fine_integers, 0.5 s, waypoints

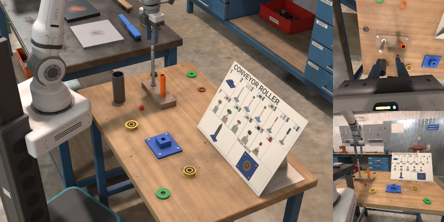R 486 -122 1069, -1 -1 -100, -22 -98 1, 37. Camera -757 -1294 1943, 61 54 -59, 66 -75 0
48599,-12243,106940,31161,-3413,-162,3680

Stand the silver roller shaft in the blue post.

51071,-10366,105578,31219,-3484,-50,3680
